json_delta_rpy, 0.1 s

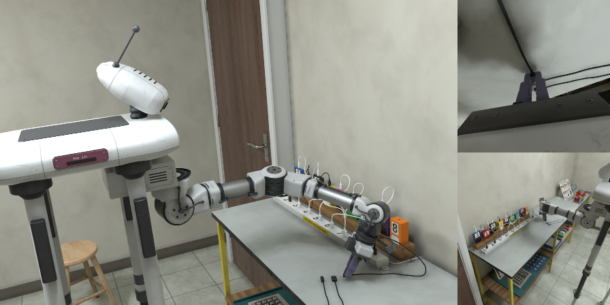R 728 -236 27, -38 18 -91, -43 -90 1, 9. Base. Camera -45 -1393 822, 32 91 -26, 93 -35 -10

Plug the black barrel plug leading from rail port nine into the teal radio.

{"arm": {"position": {"x": 1.3, "y": 0.4, "z": 23.0}, "grip": 0.00}}
